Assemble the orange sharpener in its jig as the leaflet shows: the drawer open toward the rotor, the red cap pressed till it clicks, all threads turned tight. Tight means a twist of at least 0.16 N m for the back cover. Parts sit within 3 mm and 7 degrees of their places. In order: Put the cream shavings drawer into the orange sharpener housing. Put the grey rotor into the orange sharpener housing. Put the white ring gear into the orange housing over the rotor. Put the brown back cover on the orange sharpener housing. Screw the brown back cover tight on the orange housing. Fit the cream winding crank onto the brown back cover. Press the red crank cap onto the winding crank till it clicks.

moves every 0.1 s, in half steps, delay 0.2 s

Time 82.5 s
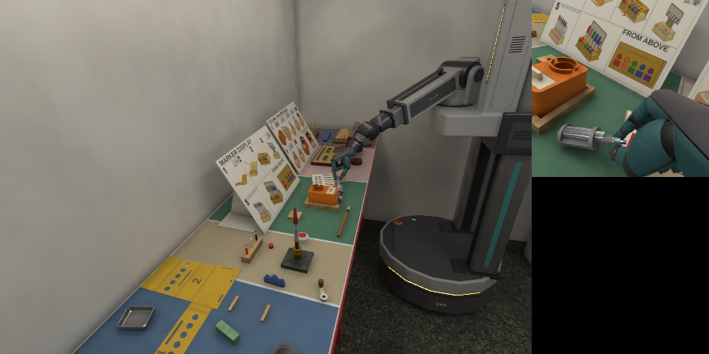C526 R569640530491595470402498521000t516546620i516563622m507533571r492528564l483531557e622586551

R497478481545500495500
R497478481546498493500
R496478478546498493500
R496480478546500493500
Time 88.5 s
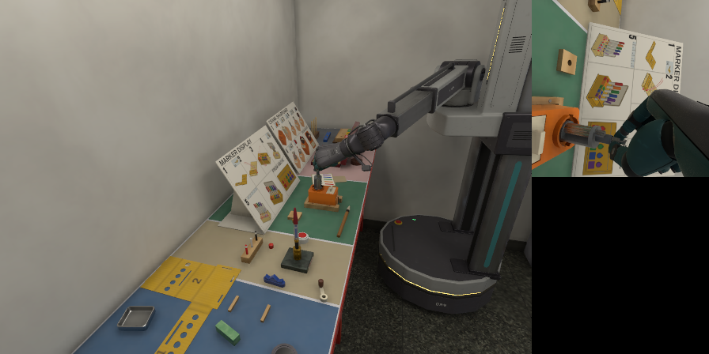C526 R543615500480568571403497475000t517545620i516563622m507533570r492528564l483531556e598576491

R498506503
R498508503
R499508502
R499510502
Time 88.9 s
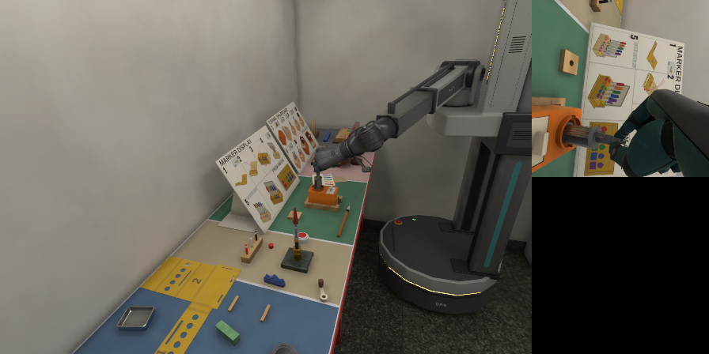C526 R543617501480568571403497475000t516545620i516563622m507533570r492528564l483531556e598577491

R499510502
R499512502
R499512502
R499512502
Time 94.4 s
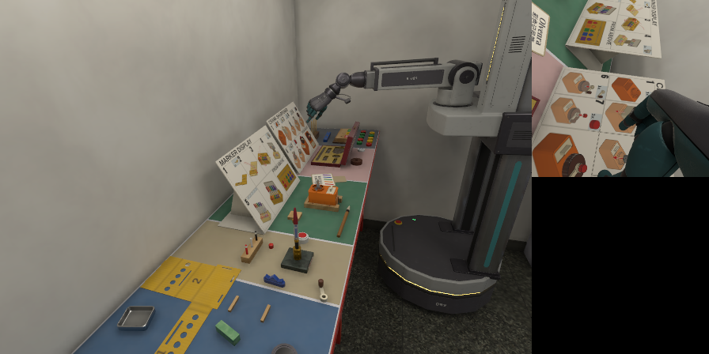C526 R554598619464585538425498434034t515512622i515584623m506536586r491531578l482532570e615554612

R521504641496484492500
R520506643496484492500
R517510644494484491500
R517512644497484490500
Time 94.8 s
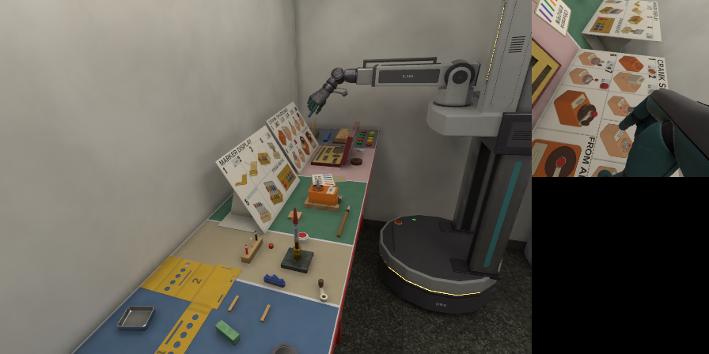C526 R560599652464589529435498424034t515512622i515584623m506536586r491531578l482532570e615553649

R514516644497486490500
R509520641497488490500
R500526629499488492500
R489530614497490493500
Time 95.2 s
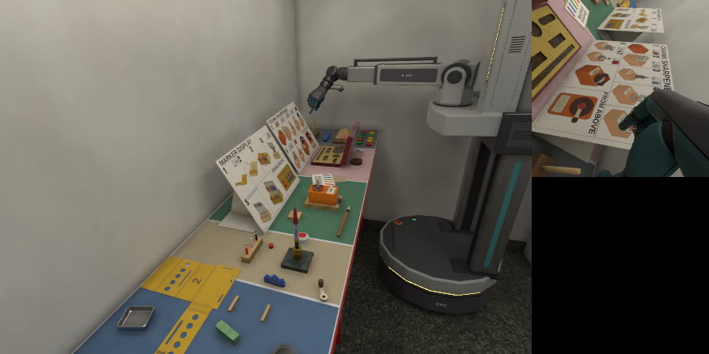C526 R564602682466592521444499417034t515512622i515584623m506536586r491531578l482532570e612555680

R477532592499492494500
R470532567501494496500
R469526537
R475520519
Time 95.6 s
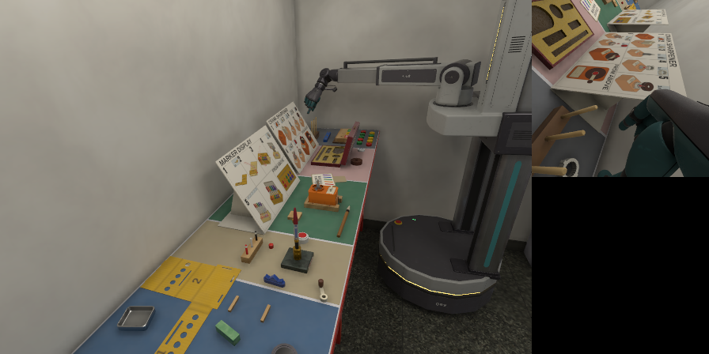C526 R561609702468593518450499413034t515512622i515584623m506536586r491531578l482532570e605560701

R485510507
R494504501500500500500
hold
hold
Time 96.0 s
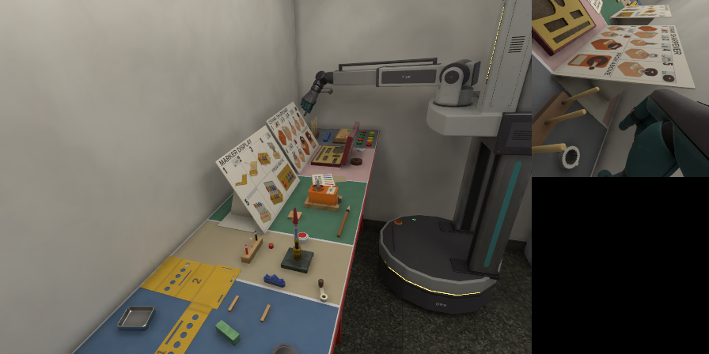C526 R557612704469593518450500413034t515512622i515584623m506536586r491531578l482532570e601562704

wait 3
R500500497
hold
R500500500
hold
hold
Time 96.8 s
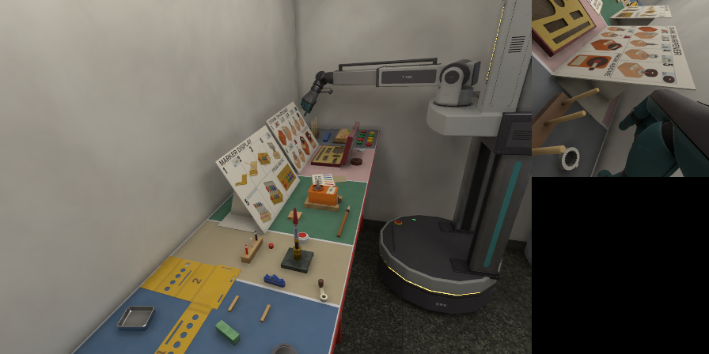C526 R558612704469593518450500413034t515512622i515584623m506536586r491531578l482532570e601562703

R492504501500498500500
R485510504500496500500
R477524508500492500500
R473538508502488501500
R473552508502484501500
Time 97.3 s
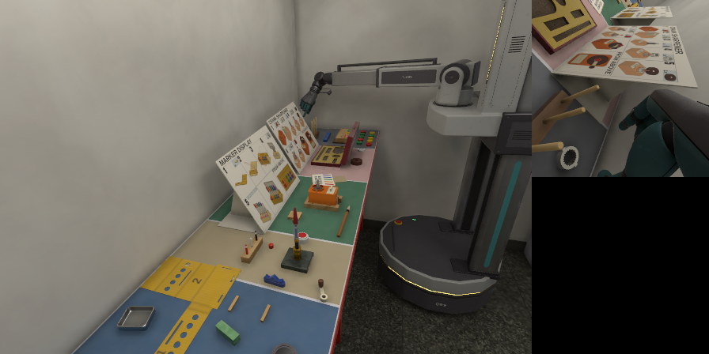C526 R555614705468593517453500412034t515512622i515584623m506536586r491531578l482532570e598564705

R479560505500484503500
R485562504500490503500
R490562500500496500500
R493556500
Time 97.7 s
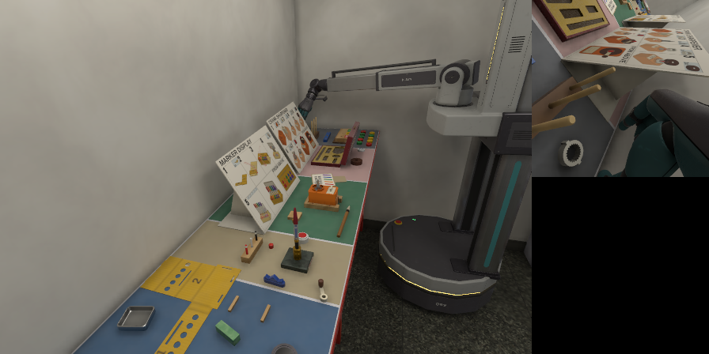C526 R550626706465593514462500408034t515512622i515584623m506536586r491531578l482532570e593575709

R496550499
R498538499
R500530500
R499522502
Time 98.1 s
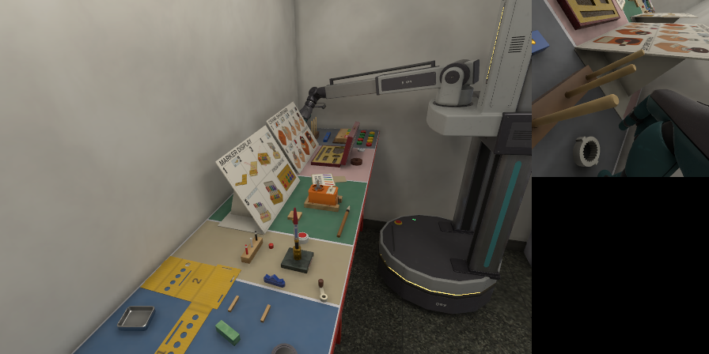C526 R549637706466593514462500407034t515512622i515584623m506536586r491531578l482532570e591584709

R499514502
R500506500
hold
hold
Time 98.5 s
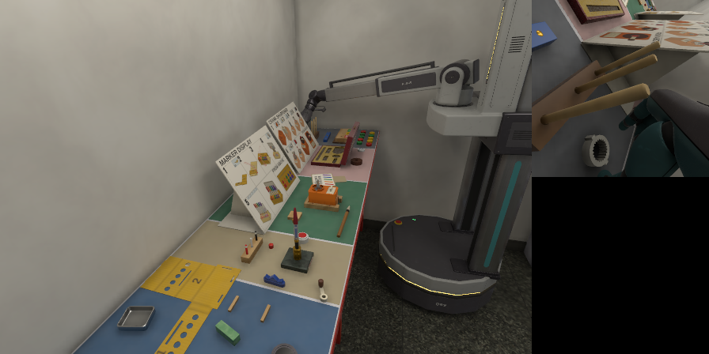C526 R549640706466593514462500407034t515512622i515584623m506536586r491531578l482532570e591587709

hold
R497508500
R494516501
R492526501
R492530501
R493528500
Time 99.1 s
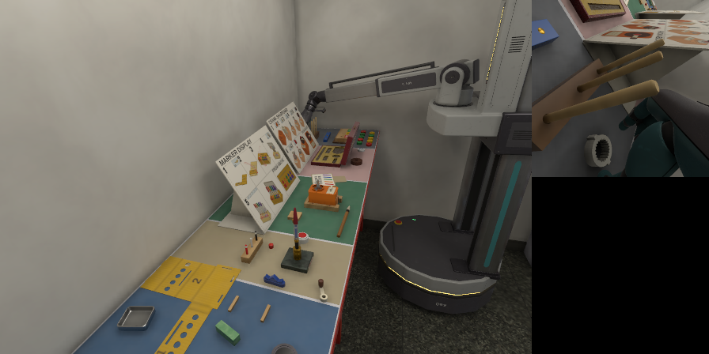C526 R549643706466593514462500407034t515512622i515584623m506536586r491531578l482532570e590590710

R496524499
R499518502
R499510502
R500504500
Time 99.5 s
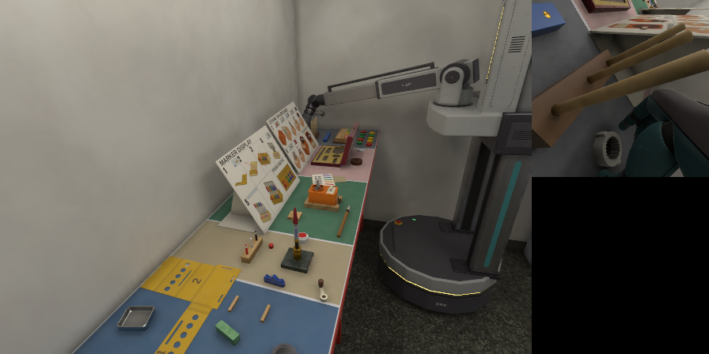C526 R547648706466593514462500407034t515512622i515584623m506536586r491531578l482532570e589595710

hold
hold
hold
Rt500501500i500497500
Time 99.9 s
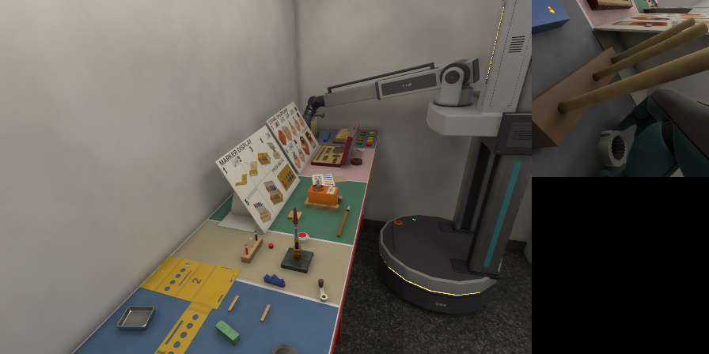C526 R548649706466593514462500407034t515512622i515584623m506536586r491531578l482532570e589595710

Rt500504500i500494500
Rt500507500i500491500
Rt500510500
Ri499495500
Rt500502500
Rt500498500i500494500m500500499r500500499
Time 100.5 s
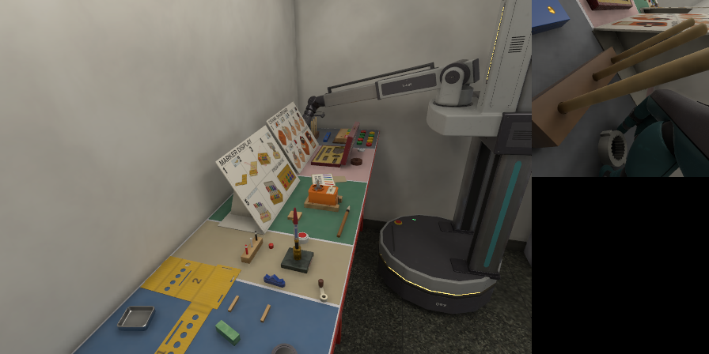C526 R548649706466593514462500407021t515520622i515575623m506536586r491531578l482532570e589595710

Rt501504499i502489499m500499496r500499496l501499497
Rt501511497i502485498m500498496
Rt501513497i501489498m500498496r500499496l502499496
Rt501518496i501485498m500498496r500499496l502500496
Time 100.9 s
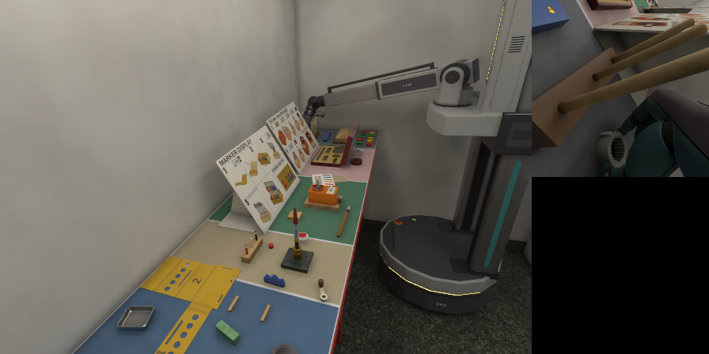C526 R548649706466593514462500407019t515519622i516570623m506535584r491531576l482532568e589595710

Rm500499496r500499496l502500496
Rt502516496i502484497m500499496r500499496l501499496
Rt501511498i501488498m500499496r500499496l500499496
Rt501508499i501491499m500499496r500499496l500499496
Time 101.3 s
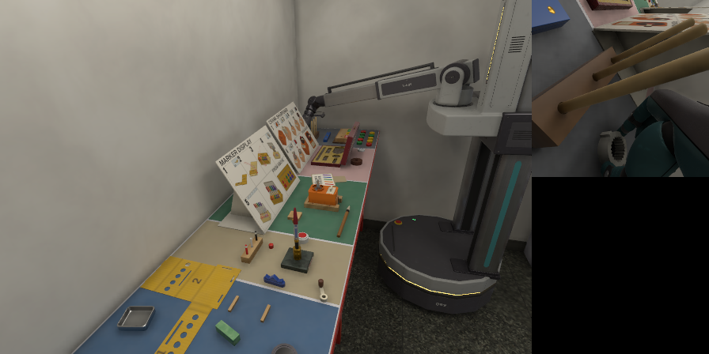C526 R548649706466593514462500407017t515520622i515570623m507533579r491530572l484531563e589595710

R499492502t501513497i501488498m500499496r500499496l500500498
R499474502t501516496i502485497m500499496r500500496l500501498
R500448500t502519495i503483497m500500496r500500496
R501420498r500500496
